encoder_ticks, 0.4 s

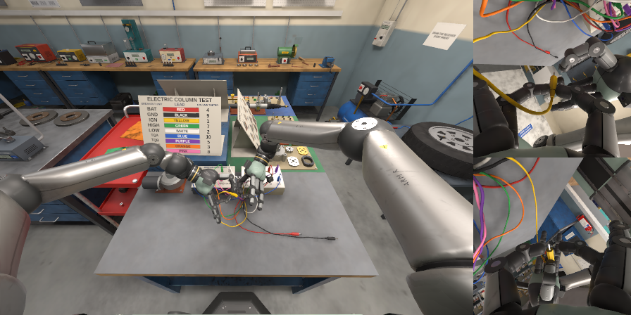R joints 92 13 -119 64 -67 72 -57, 467 -18 157, -70 49 -52, -72 -48 50, 17, tips 0 -19 128, 23 89 140, 0 16 130, -23 92 138. L joints 73 49 -87 107 -41 26 -77, 464 14 174, -17 -82 -54, 71 -48 51, 6, tips 0 14 129, 23 -103 129, 0 -10 131, -23 -101 130. Torso joints 855. Base. Head 0 44. Camera 139 2 685, 72 0 -70, 0 -100 0
3095,2200,689,2780,1287,2873,1399,17,0,-19,128,23,89,140,0,16,130,-23,92,138,2875,2607,1058,3267,1576,2349,1174,6,0,14,129,23,-103,129,0,-10,131,-23,-101,130,855,0,0,2048,2047,2549

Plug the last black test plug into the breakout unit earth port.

3116,2401,751,2997,1265,2649,1470,19,0,-19,129,23,102,129,0,18,130,-23,102,130,2920,2597,1051,3239,1532,2300,1296,0,0,-4,116,23,-104,128,0,17,109,-23,-105,126,855,0,0,2048,2046,2549
